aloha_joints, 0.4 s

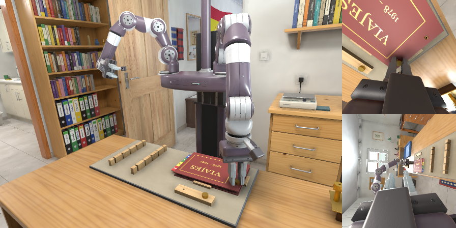R joints 37 19 45 87 -110 -92 99, 412 -203 350, 32 94 -13, 26 -22 -94, 26. L joints 30 60 22 67 -1 32 -167, 449 422 40, -1 0 -100, -67 74 1, 17. Torso joints 786. Base. Camera 960 629 415, -71 -64 -29, -65 75 -6
[0.523, 1.054, 0.393, 1.166, -0.018, 0.551, -2.909, 0.18, 0.650, 0.336, 0.789, 1.522, -1.920, -1.598, 1.727, 0.28, 0.786, 0.000, 0.000, 0.000]

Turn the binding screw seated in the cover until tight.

[0.525, 1.047, 0.398, 1.170, -0.012, 0.545, -2.602, 0.29, 0.650, 0.336, 0.789, 1.522, -1.920, -1.599, 1.726, 0.28, 0.786, 0.000, 0.000, 0.000]
